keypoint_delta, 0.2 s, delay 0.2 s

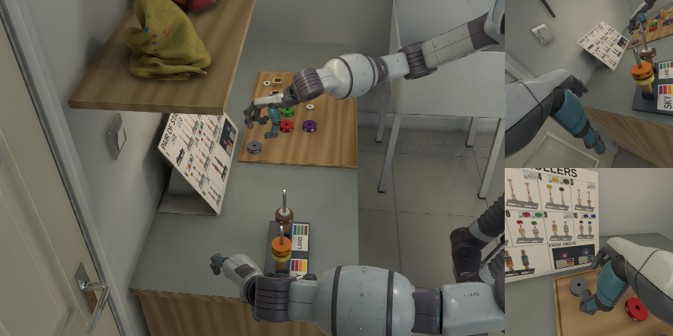R -24 1157 1459, -29 93 -24, -73 -5 68, 34, tips 23 21 139, 23 96 141, 9 54 92. L -73 1076 760, -15 97 21, 57 26 -78, 119, tips 22 14 152, 30 -130 154, 6 -130 154. Base. Camera 1225, -3 67 74, 100 4 0

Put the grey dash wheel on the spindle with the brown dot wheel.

R493514493498499504504500498t500500499i500500500m500500500 L500500500m500500500 B500500500
